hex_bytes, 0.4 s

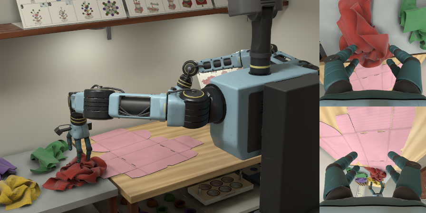R 24 670 1835, -41 91 -9, 49 14 -86, 66, tips 19 -41 131, 19 41 131, -19 41 131, -19 -41 131. L -330 721 1610, -11 98 17, -50 -20 84, 70, tips 19 43 131, 19 -43 131, -19 -43 131, -19 43 131. Base. Camera 827, -1 32 95, 100 3 0

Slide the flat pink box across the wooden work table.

8D880DB4F7D17B36F868D8008008008008008008008008008008008007FC7FB7FC8008008005FD800800800800800800800800800800800800800800800
